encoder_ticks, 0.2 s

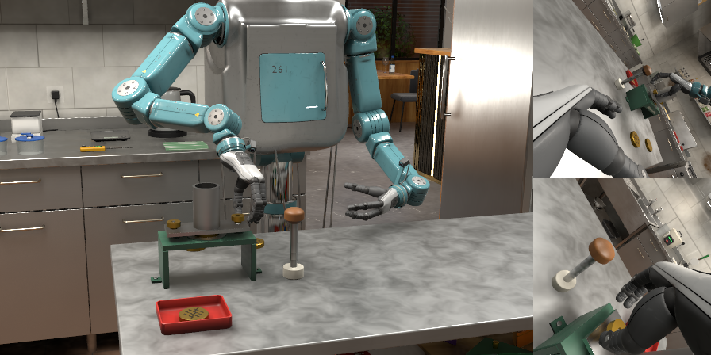R joints 30 48 -47 100 25 -55 32, 503 -288 139, 10 -13 -99, 97 21 7, 47, tips 15 15 124, 21 78 126, 4 78 125. L joints 3 8 -4 63 101 -77 -6, 325 69 97, -37 -92 13, -87 39 31, 96, tips 15 12 123, 21 -106 124, 4 -106 125. Torso joints 514. Base. Camera 1804 -780 556, -90 37 -23, 38 92 1
2389,2591,1519,3183,2329,1421,2413,47,15,15,124,21,78,126,4,78,125,2079,2144,2004,2764,3192,1176,1976,96,15,12,123,21,-106,124,4,-106,125,514,0,0,2048

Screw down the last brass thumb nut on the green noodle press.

2420,2562,1507,3141,2338,1429,2378,47,15,15,124,21,78,126,5,78,125,2080,2144,2004,2763,3191,1176,1976,96,15,12,123,21,-106,124,4,-106,125,514,0,0,2048
